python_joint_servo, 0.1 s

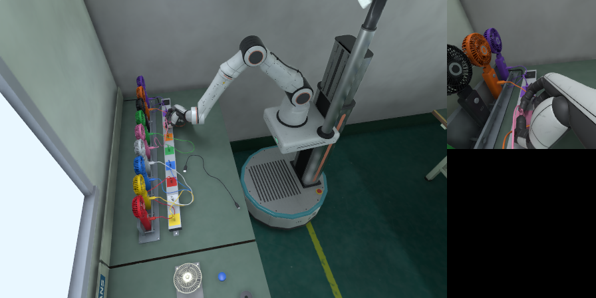R joints 4 40 107 95 -48 31, 744 -197 43, 70 -12 -70, -19 -98 -3, 0, tips 24 52 154, 29 83 156, 9 64 89, -15 61 79, -31 59 72. Torso joints 479. Base. Camera 688 956 1137, -15 -62 -77, -97 25 -1
arm.servo_j([0.064, 0.691, 1.863, 1.663, -0.838, 0.536])
arm.gripper.move(0.000)
arm.move_thumb(0.024, 0.052, 0.154)
arm.move_index(0.029, 0.083, 0.156)
arm.move_middle(0.009, 0.064, 0.089)
arm.move_ring(-0.015, 0.061, 0.079)
arm.move_little(-0.031, 0.059, 0.072)
torso.move(0.479)
base.move(0.000, 0.000, 0.000)

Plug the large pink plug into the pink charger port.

arm.servo_j([0.065, 0.696, 1.859, 1.661, -0.837, 0.537])
arm.move_thumb(0.026, 0.067, 0.146)
arm.move_index(0.029, 0.067, 0.148)
arm.move_middle(0.009, 0.064, 0.088)
arm.move_little(-0.030, 0.059, 0.073)
